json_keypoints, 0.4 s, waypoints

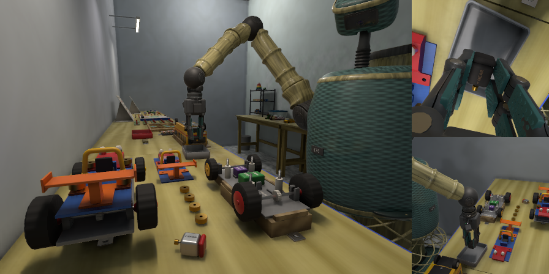R 610 -230 91, 0 1 -100, -99 -11 0, 27. Camera 759 681 246, -21 -96 -18, -98 21 0
{"arm": {"points": [609.8, -231.0, 210.8, 633.3, -227.5, 90.8, 586.3, -232.8, 90.8]}}

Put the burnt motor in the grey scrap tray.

{"arm": {"points": [610.0, -234.1, 198.5, 629.0, -232.0, 78.6, 592.2, -235.5, 78.4]}}
